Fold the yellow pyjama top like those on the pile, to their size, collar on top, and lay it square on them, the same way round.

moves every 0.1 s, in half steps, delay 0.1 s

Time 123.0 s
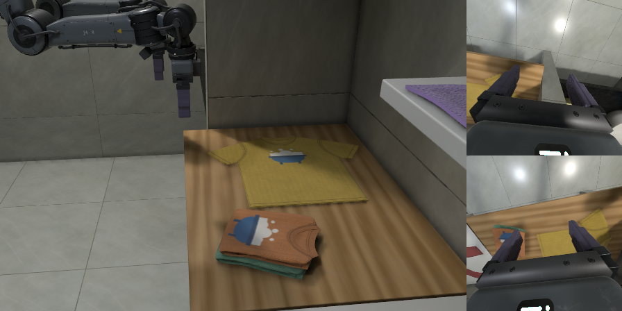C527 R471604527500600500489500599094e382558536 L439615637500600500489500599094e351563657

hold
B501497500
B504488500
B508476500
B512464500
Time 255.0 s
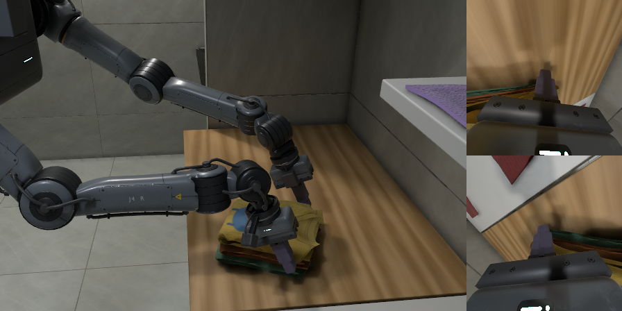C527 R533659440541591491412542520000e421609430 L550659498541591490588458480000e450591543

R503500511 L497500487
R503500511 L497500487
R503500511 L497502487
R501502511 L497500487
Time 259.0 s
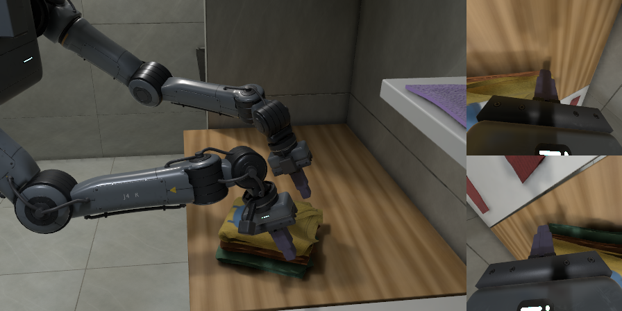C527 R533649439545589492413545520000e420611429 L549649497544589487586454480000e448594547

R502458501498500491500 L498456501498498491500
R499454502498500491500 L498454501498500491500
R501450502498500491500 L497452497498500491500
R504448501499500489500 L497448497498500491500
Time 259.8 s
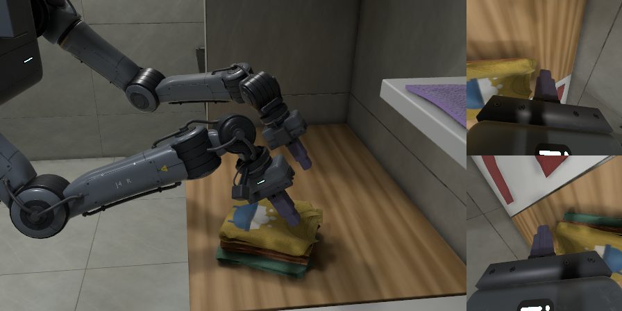C527 R534628440557582490420557519000e419611426 L548628497556581484579442482000e444600552

R502476501497500495500 L499474496500500494500
R502484501499500496500 L499484498499500498500
L498494499498500499500
R500498500
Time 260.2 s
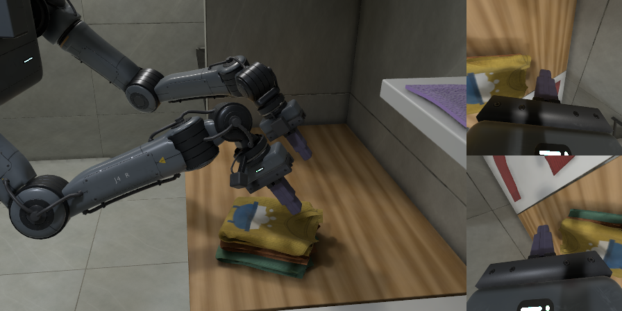C527 R534622440560579488423561518000e419610424 L547622496559579484577439482000e444600552

hold
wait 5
L501500498
hold
hold
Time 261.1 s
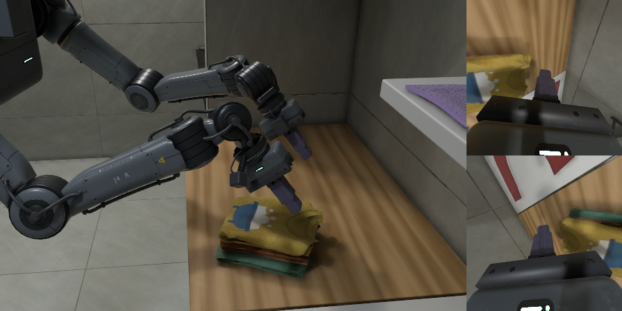C527 R534622440560579489423561518000e419610425 L547622496559579483577439483000e444600552

hold
R496504501497502503528 L495506503504498501540
R491510502497504505500 L492512506507498504540
R485520502500502508500 L487520511504498507540
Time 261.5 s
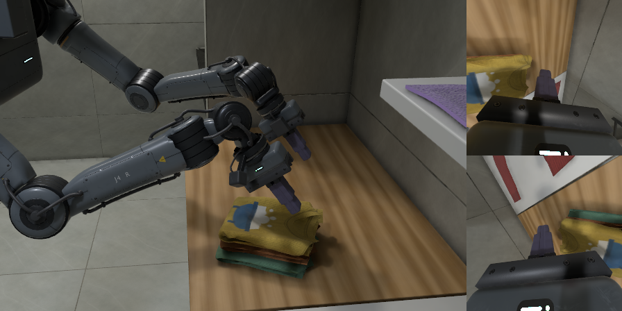C527 R533623440559580487422560518000e419610424 L547622496559580486578440482000e444600552

R477528502503500511500 L482526514504498509540
R470534504502500515500 L475534516505500514540
R467540506504500518500 L475538518504500516529
R468542504504500518500 L474544520504500518500
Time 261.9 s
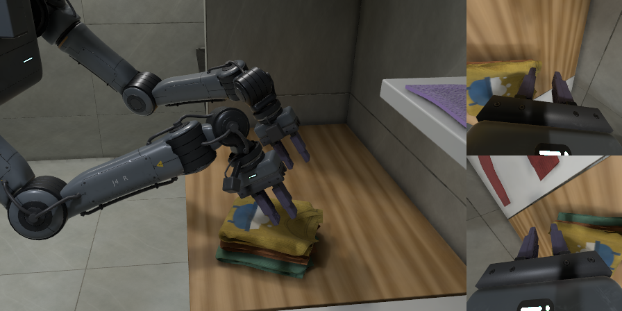C527 R528629441551585488417552519028e418612426 L542629499552585488583447481042e442602551

R467544506504500516500 L472546519504500518500
R468546504504500516500 L475544516504500516500
R472544505504500516500 L477542515503500513500
R478542505503500513500 L482540512503500513500
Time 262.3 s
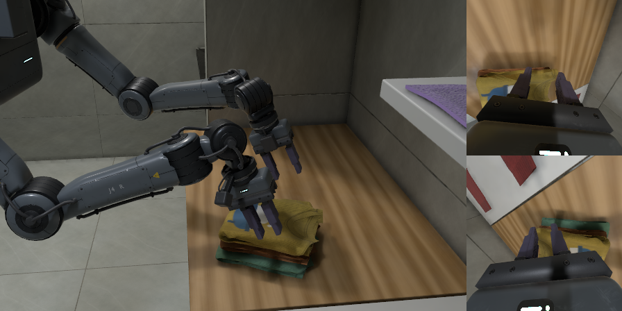C527 R521639442540591491411541521028e414615430 L536639503541591491588458480050e440605549

R482542504501500511500 L485542510503500511500
R487542501502500509500 L488540507504500509500
R491540502502500509500 L490540506502500509500
R493540502502500509500 L493536502502500509500
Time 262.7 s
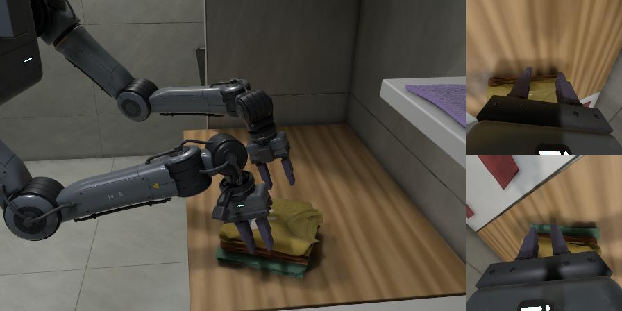C527 R517649442532594492408533521028e413616432 L533648505533594493592466479050e439606549

R498538501502500507500 L496536501502500507500
R498538501503500505500 L496536499501500504500
R498536501501500504500 L496534501501500504500
R495536503501500504500 L498532501501500504500
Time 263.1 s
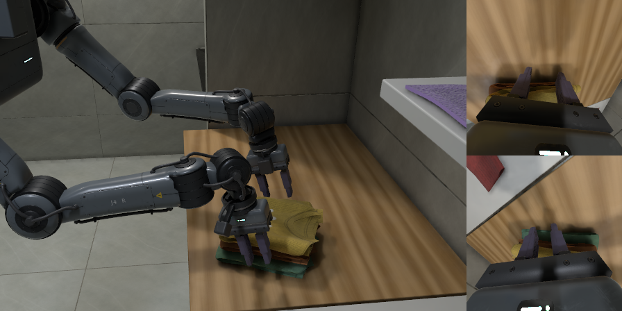C527 R516658443527596494406528522028e413616433 L532657506528596494593472478050e440605549

R499532502 L500528500501500504500
R499528502499500502500 L498524499
R500522500499500502500 L499520498
R499514502 L498516499
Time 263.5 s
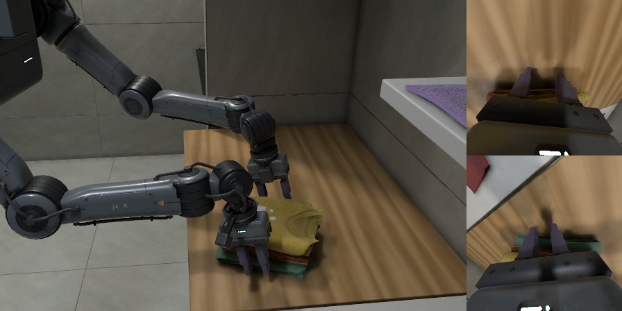C527 R516664443525596494406526522028e413616433 L532662506526596494594473478050e440604549

R499510502 L500508500
L500504500
hold
hold
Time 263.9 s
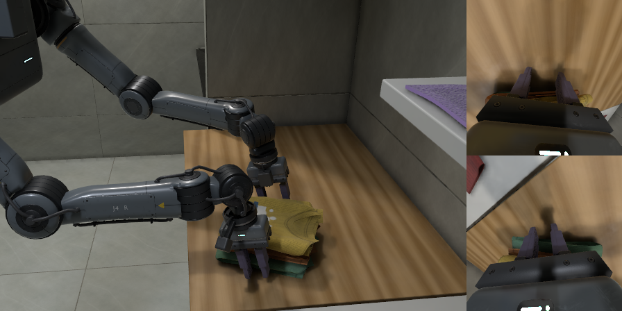C527 R516666444525597494406526522028e413616432 L531664505526596494594473478050e440604549

L501500498
L499500496
R501500502 L498500493499500502500
L498500493
R501500502 L498498491
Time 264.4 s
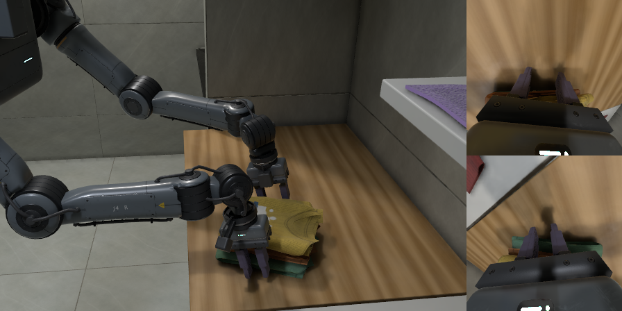C527 R516666444525597494406526522028e413616433 L531664504525597494594474478050e440604548

R501500504 L499500489
L497500489
R501498502 L497500489
R501498504 L497500489
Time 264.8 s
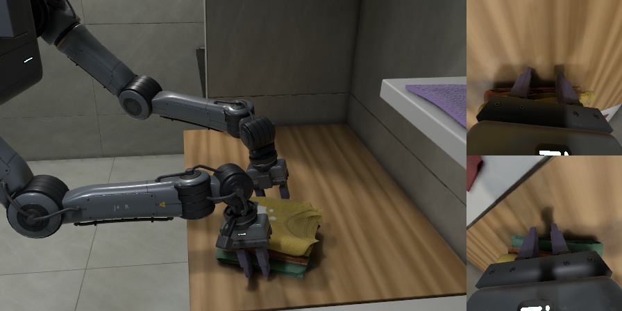C527 R516666445525597494406526522028e413616433 L531664502525597494594474478050e441603547

L499500489
R501500502 L499500489
R501500502 L497500487
R501500504 L497500487
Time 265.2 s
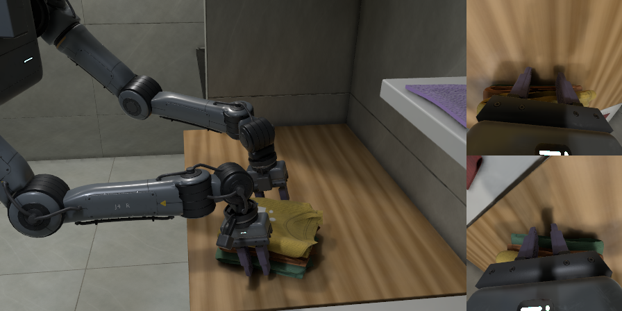C527 R517666445525597494406526522028e414616433 L530664500525597494594474478050e441603546

L497498489
R501500504502500501500 L497498489
R501500504 L497500489
R501500504 L499500489
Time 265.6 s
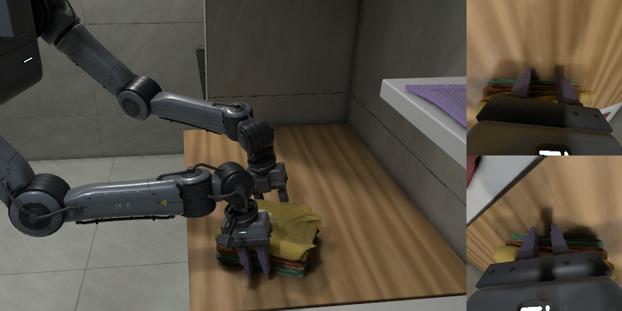C527 R517666446525597494406526522028e414615434 L530664497525597494594474478050e441603545

L499500489
R500500506 L497500489
L497502489
hold
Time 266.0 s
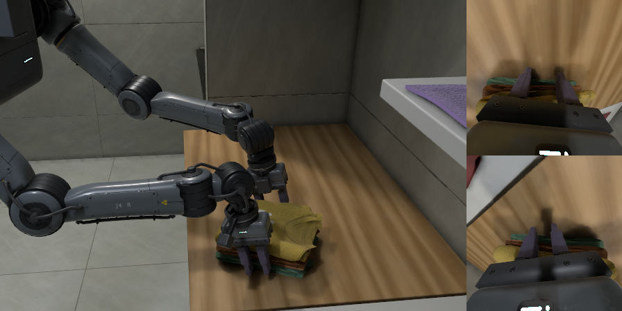C527 R517666446525597494406526522028e414615433 L530664497525597495594474478049e441602544

L497502489498500501500
hold
hold
hold
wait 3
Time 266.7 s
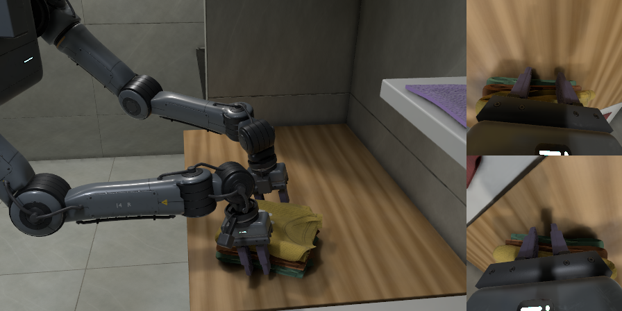C527 R517666446525597494406526522028e414615433 L530663497525597495594475478049e441602544

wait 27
R501500504 L496504493
R501500502502498499500 L495504495494500498500
R500500500 L497504497
R499500498502500499500 L498504501
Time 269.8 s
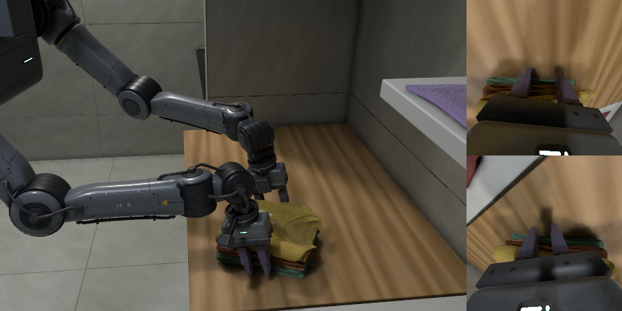C527 R517666446525597494406526521028e414615433 L530663497525596494594474478049e441603545

R497500495 L499502504
R496500491 L500502508
R497502489 L503502511
R497502487 L505500514
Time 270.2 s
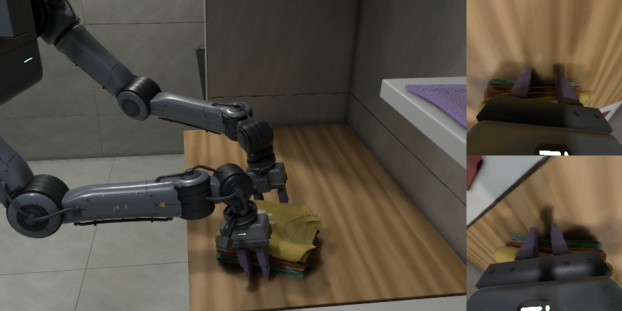C527 R516666444526597495406526522028e413616433 L530664498525596493594474478050e440603545

R496500484 L504500516
R496498482 L504500516
R497494489499500498500 L503496511
R500488494499500496500 L502486507499500496500
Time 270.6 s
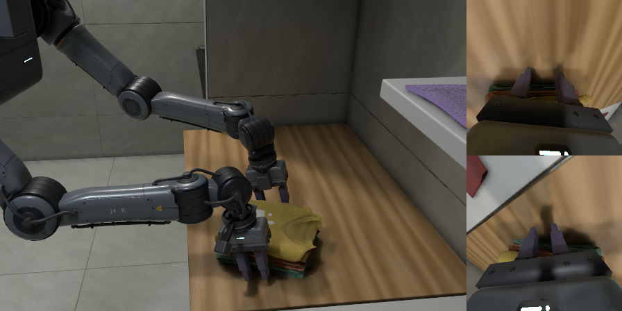C527 R516665441526596495406526522028e412616432 L531664501525596493594474479050e440604547

R501478496498500493500 L502476507498500491500
R502468494497500489500 L502470507498500491500
R500462494497500487500 L505462505497500489500
R502458492497500487500 L503460503497500487500
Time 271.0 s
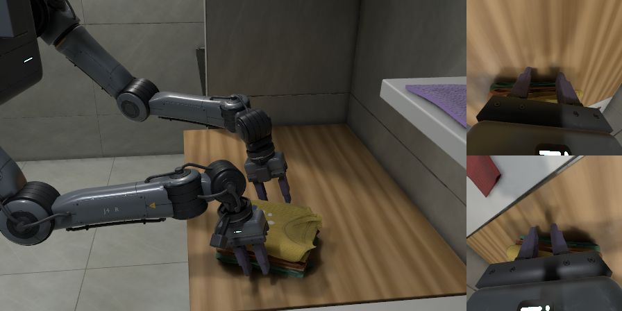C527 R516660440532594493408533521028e410618430 L531658502531595492592467479050e439606549

R503456497497500489500 L501460504497500487500
R502456499497500489508 L503456503497500487508
R502456501497500487500 L502456501497500487500
R500456500497500487521 L501456498497500487522
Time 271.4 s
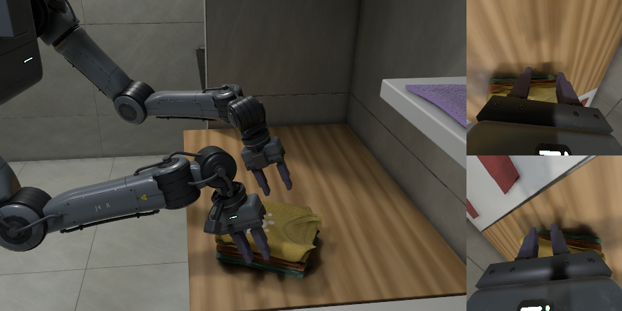C527 R516650439541591491412542520028e407619428 L532648503541591490588458480050e436609552

R501454502497500487500 L499456498497500489500
R503452505497500487535 L501454496497500489535
R504450507497500487500 L502452494497500487500
R504448509497500487526 L498452493497500487516
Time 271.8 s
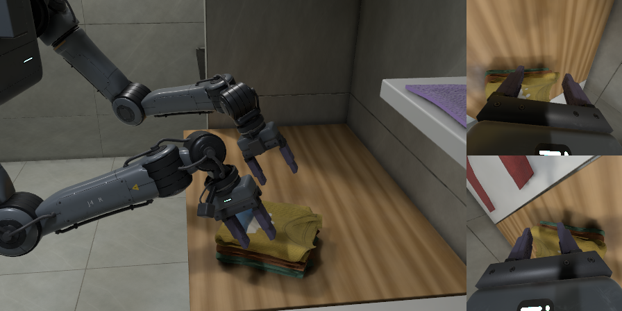C527 R516639440550586489417552519058e405620425 L532638502550586488584449481084e434611554

R503448511497500487500 L496452491495500486500
R503448511497500487513 L496452491495500486500
R503448513497500487500 L497450489497500487500
R502448515497500489504 L497450487497500489500
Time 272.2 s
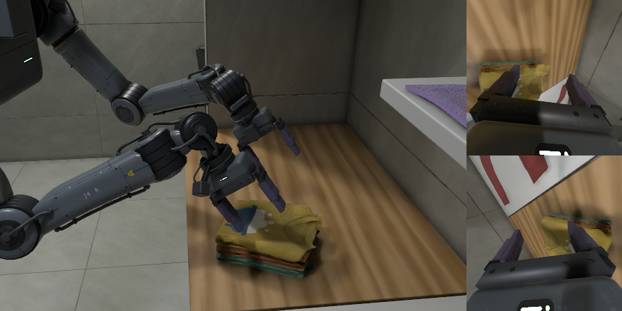C527 R517628442559580488422560518090e406619421 L531627500558580485578440482094e433612556

R504446518497500489500 L495448486497500489500
R506444518497500487500 L493448486497498487500
R503446519497500487500 L494450484497498487500
R503450519497500489500 L494454484497500489500
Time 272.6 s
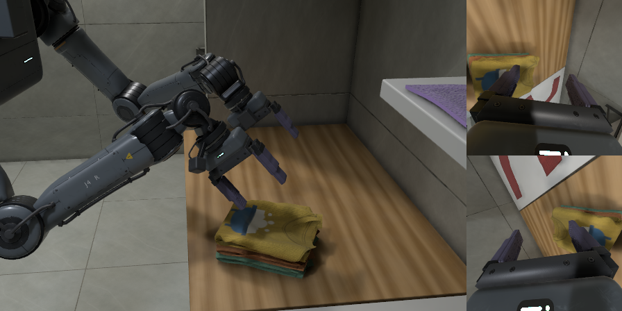C527 R518615446566573486429568517094e409616417 L530615497566574484572432484094e433611557

R502462515498500491500 L495464488498500491500
R501476511 L496476491
R500488506499500498500 L497490495499500498500
R501496502
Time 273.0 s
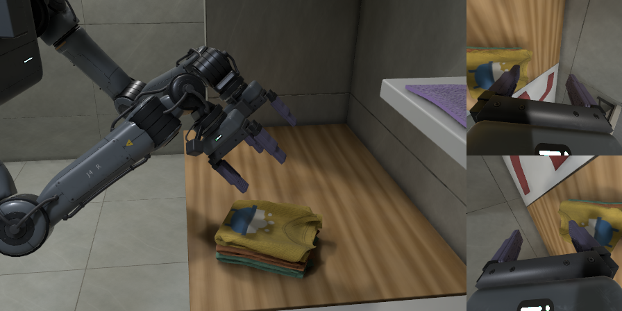C527 R518608449570570485432572516094e413613415 L529608495570570483568428485094e434610557

hold
hold
hold
hold
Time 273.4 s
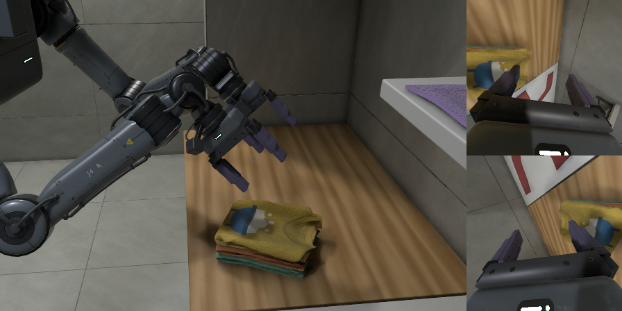C527 R518608450571569484433572516094e413613414 L529608495570569483568428486094e434610558

hold
hold
hold
hold
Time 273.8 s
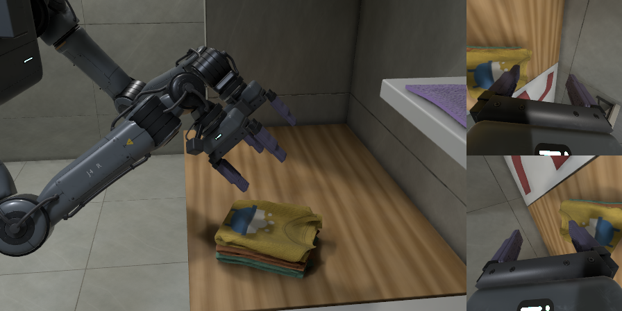C527 R518608449571569484433572516094e413613414 L529608495570569483568428486094e434610558

done
